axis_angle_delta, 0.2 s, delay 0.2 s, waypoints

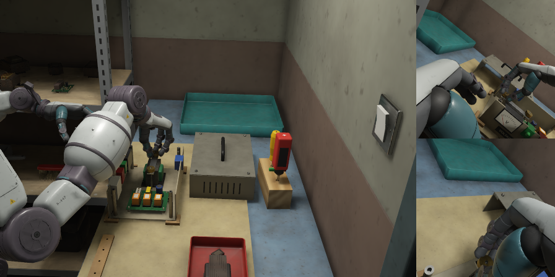R 592 -127 898, -2 9 -100, 99 15 -1, 12, tips 21 40 153, 34 70 154, 10 74 154. L 417 44 936, 7 -92 -39, -100 -7 0, 105, tips 21 5 153, 30 -121 155, 6 -121 154. Base. Camera 76 -1203 1549, 50 74 -45, 84 -54 3

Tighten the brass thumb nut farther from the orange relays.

right position: 0.1 -0.1 0.0; rotation: -0.02 0.00 -1.00 25.2; gripper: 0.0; thumb: 0.5 3.6 -1.5; index: -0.4 -1.6 -0.7; middle: -0.2 -1.9 -1.0
left position: 0.0 -0.1 -0.1; thumb: 0.0 0.0 0.1; middle: -0.1 0.0 0.0
base: 0.0 0.0 0.0
